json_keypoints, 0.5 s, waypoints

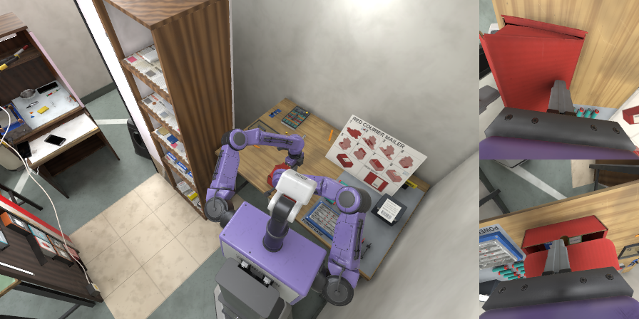R 420 117 264, 35 1 -94, 20 98 8, 0. L 554 123 261, -4 -17 -98, 97 -23 0, 0. Base. Camera -243 -63 1442, 48 33 -82, 56 -83 0
{"right": {"points": [378.8, 116.1, 376.5, 418.4, 107.2, 263.2, 422.3, 126.7, 264.8]}, "left": {"points": [558.5, 143.3, 379.5, 564.0, 120.6, 261.4, 544.5, 125.1, 261.3]}, "base": [0.0, 0.0, 0.000]}

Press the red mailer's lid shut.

{"right": {"points": [415.7, 107.2, 349.7, 441.2, 102.0, 232.1, 445.3, 121.5, 233.8]}, "left": {"points": [554.9, 144.6, 369.7, 559.8, 122.1, 251.5, 540.2, 126.7, 251.5]}, "base": [0.0, 0.0, -0.001]}
